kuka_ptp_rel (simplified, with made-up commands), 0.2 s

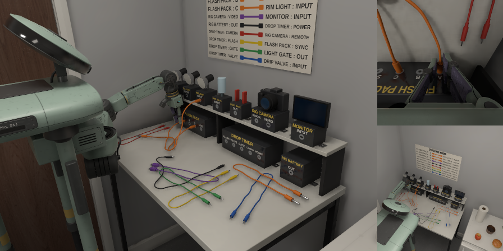R joints -73 99 76 78 -94 -95 -8, 755 325 54, 19 1 -98, -2 100 0, 12. Torso joints 574. Base. Camera -27 -970 630, 50 78 -37, 83 -56 -6

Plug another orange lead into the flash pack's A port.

PTP_REL {A1 0.08, A2 -0.06, A3 0.01, A4 -0.13, A5 0.13, A6 0.11, A7 -0.11}
GRIP(25.4)
